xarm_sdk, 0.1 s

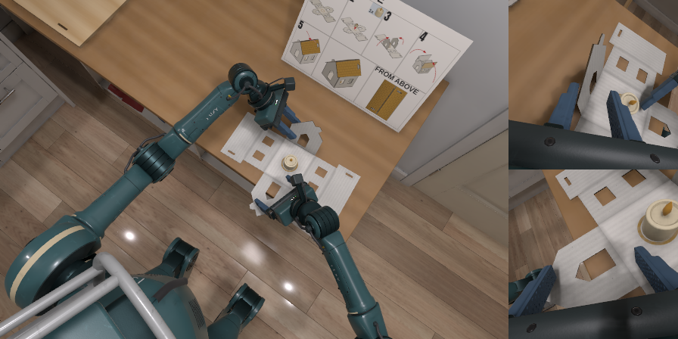R 471 -39 801, 16 68 -72, 95 -30 -7, 100. L 634 10 856, 10 -71 -70, -94 -29 16, 37. Base. Camera 251 -123 1765, 24 16 -96, 56 -83 0
right.set_servo_cartesian([471.0, -39.3, 800.7, -174.5, -44.0, 68.5])
right.set_gripper_position(776)
left.set_servo_cartesian([633.8, 10.5, 856.3, 167.2, -44.5, -64.0])
left.set_gripper_position(286)
base.move(0.0, 0.0, 0.0)

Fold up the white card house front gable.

right.set_servo_cartesian([469.8, -39.0, 795.8, -173.1, -43.4, 67.7])
right.set_gripper_position(777)
left.set_servo_cartesian([625.5, 8.5, 856.7, 175.3, -45.1, -76.0])
left.set_gripper_position(247)
base.move(0.0, -0.2, 0.0)
